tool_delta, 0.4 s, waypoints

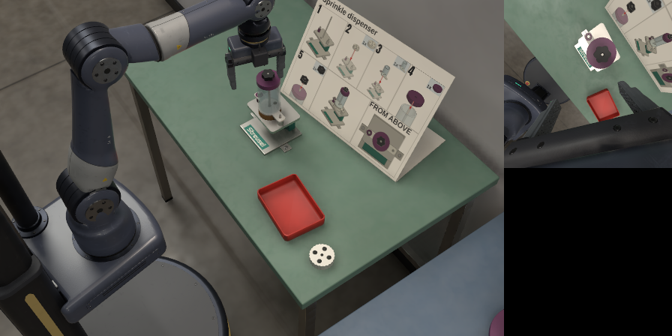R -46 1090 1050, -1 100 0, 96 1 29, 100. Camera 1361, -4 81 59, 100 5 0

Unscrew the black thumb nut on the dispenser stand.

R551526483500500573500
